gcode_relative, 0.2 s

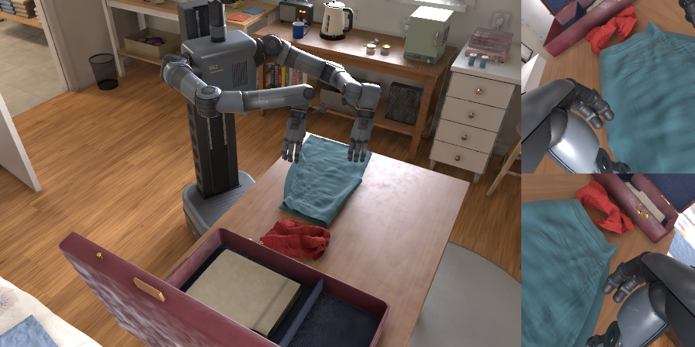R 537 71 89, -4 1 -100, 67 -74 -4, 56, tips 17 11 124, 27 83 124, 6 83 125, -16 83 121. L 654 253 100, -3 2 -100, -69 73 4, 56, tips 17 -10 123, 27 -83 124, 6 -83 124, -16 -83 121. Base. Camera 1647 -700 1054, -69 38 -62, 49 87 -2

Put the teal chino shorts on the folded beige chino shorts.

T1 G91 G1 X-10.4 Y25.7 Z-6.9 A-0.7 B-0.3 C-6.8 S56.2
T2 G91 G1 X16.7 Y-14.9 Z-12.7 A-0.8 B-0.9 C-7.3 S56.6
